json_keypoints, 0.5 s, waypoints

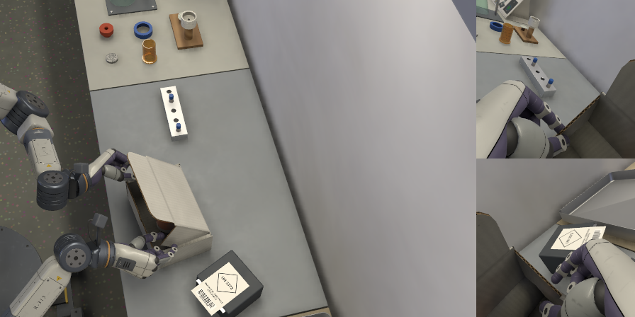R 588 -257 119, 72 51 -48, 58 -82 0, 13, tips 15 28 124, 15 69 125, 7 43 69, -10 41 61, -22 40 55. L 557 -61 119, 85 -24 -47, -27 -96 0, 0, tips 17 -38 125, 18 -53 126, 6 -45 63, -10 -43 56, -22 -42 50. Camera 488 -866 1503, 20 49 -85, 97 -25 8
{"right": {"points": [502.3, -318.1, 177.1, 578.7, -243.9, 119.2, 597.7, -270.7, 119.3], "thumb": [15.4, 28.3, 123.9], "index": [15.3, 69.0, 124.8], "middle": [6.6, 43.3, 69.0], "ring": [-10.4, 41.2, 60.8], "little": [-21.8, 39.9, 55.5]}, "left": {"points": [455.5, -32.0, 175.3, 554.7, -70.2, 118.7, 560.1, -50.9, 118.7], "thumb": [16.5, -38.1, 124.8], "index": [18.1, -52.9, 125.8], "middle": [6.3, -44.8, 62.8], "ring": [-10.0, -43.0, 55.7], "little": [-22.0, -41.8, 50.5]}}

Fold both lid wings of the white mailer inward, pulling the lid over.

{"right": {"points": [442.8, -341.5, 187.3, 518.5, -266.5, 129.6, 539.1, -294.6, 130.6], "thumb": [15.4, 25.4, 124.2], "index": [15.0, 68.2, 125.0], "middle": [6.6, 43.3, 72.5], "ring": [-10.4, 41.2, 63.6], "little": [-21.8, 40.0, 57.8]}, "left": {"points": [456.6, -32.3, 174.0, 554.9, -71.0, 116.3, 560.5, -51.8, 116.4], "thumb": [17.1, -53.4, 119.6], "index": [19.0, -37.0, 119.8], "middle": [6.3, -44.8, 62.7], "ring": [-10.2, -43.3, 55.6], "little": [-21.6, -41.8, 50.4]}}
